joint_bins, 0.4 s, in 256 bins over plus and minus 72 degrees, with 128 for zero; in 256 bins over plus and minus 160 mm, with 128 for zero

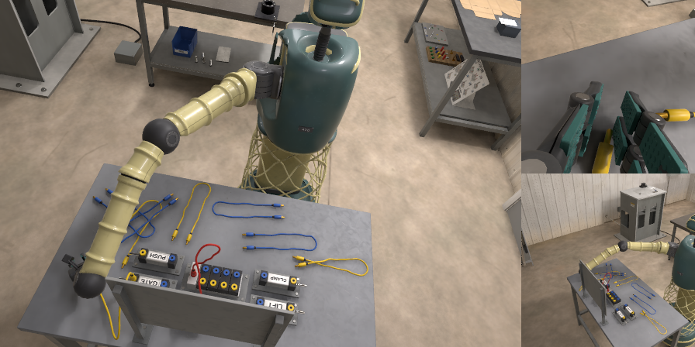R joints 104 35 18 44 -66 -90 -48, 798 -751 31, -52 -48 -71, -68 73 0, 23. Torso joints 640. Base. Camera 1301 -244 1299, -61 5 -79, -6 99 11

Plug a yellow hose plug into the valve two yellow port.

108 114 118 101 123 108 117 28 128 128 128 128
